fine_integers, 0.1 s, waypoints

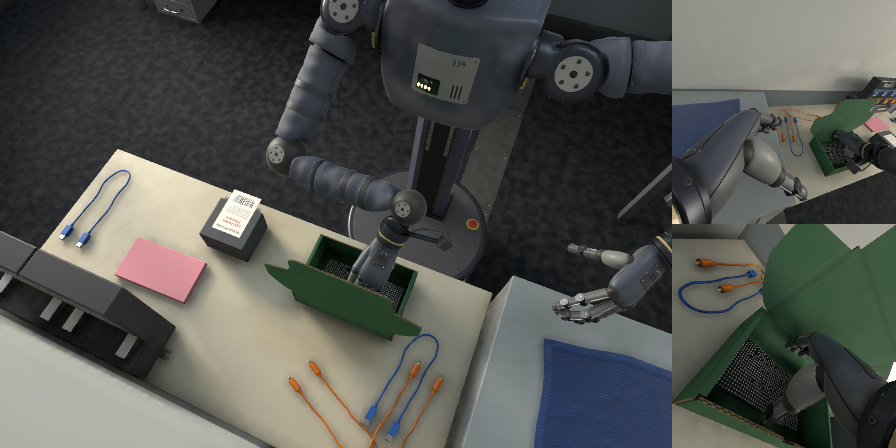R 501 -14 63, 13 -24 -96, 99 0 13, 96, tips 16 -14 122, 21 107 123, 5 109 124, -13 109 121, -28 106 101. L 430 322 301, 0 -74 -67, -100 0 0, 96, tips 15 12 123, 21 -106 124, 4 -106 125, -12 -107 122, -28 -104 102. Base. Camera 837 98 1082, -40 -21 -89, -40 91 -4
50144,-1401,6324,20441,20174,-1105,9600,1556,-1359,12249,2115,10736,12327,464,10923,12409,-1304,10870,12067,-2836,10626,10103,43011,32218,30067,17259,-17245,7716,9600,1514,1203,12308,2107,-10568,12423,401,-10622,12529,-1250,-10689,12155,-2807,-10443,10218,0,0,0

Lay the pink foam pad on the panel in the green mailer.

49845,-1822,9204,20263,19841,-549,9600,1560,-1381,12292,2110,10755,12320,363,10814,12412,-1294,10836,12023,-2798,10650,10056,43040,32187,30130,17165,-17304,7658,9600,1514,1203,12308,2107,-10568,12423,401,-10622,12529,-1250,-10689,12155,-2807,-10443,10218,-7,0,-13
